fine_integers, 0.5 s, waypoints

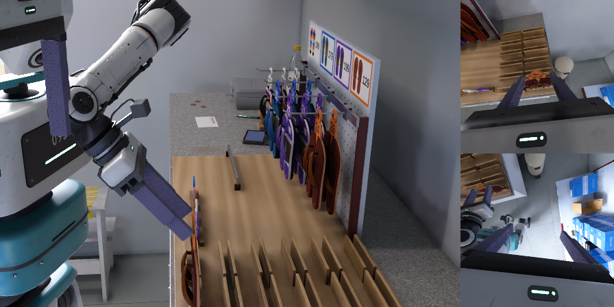R 311 -312 1345, 0 0 -100, 0 -100 0, 128. L 395 -34 1120, 60 24 -77, 37 -93 0, 68. Base. Camera 702 -836 1572, -25 90 -36, 96 28 1
31131,-31160,134463,-31413,1,-4,12800,39459,-3413,112036,-27851,-5330,-10135,6846,0,0,0

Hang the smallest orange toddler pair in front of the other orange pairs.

31131,-31159,134462,-31415,-4,19,12800,41320,-2623,109606,-27853,-5332,-10137,6846,0,1,-4
